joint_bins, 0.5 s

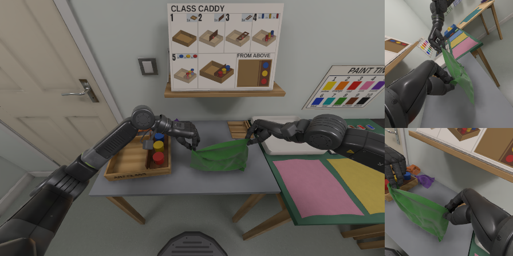R joints 78 78 -81 124 -105 39 -138, 435 -221 212, 5 40 -92, 95 25 16, 0, tips 15 38 125, 24 48 125, 7 49 126, -10 43 56, -22 42 51. L joints 52 30 -47 106 86 -67 -29, 422 -4 188, 3 -30 -95, -8 95 -30, 0, tips 15 -40 126, 24 -50 126, 7 -48 126, -10 -43 56, -22 -42 51. Torso joints 297. Base. Head 0 42. Camera 94 -2 612, 72 0 -70, 0 -100 0

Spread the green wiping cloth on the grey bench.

135 152 141 142 195 135 104 0 128 128 128 128 128 128 128 128 128 128 128 128 128 128 128 130 136 137 154 144 121 137 0 128 128 128 128 128 128 128 128 128 128 128 128 128 128 128 128 128 128 128 128 128
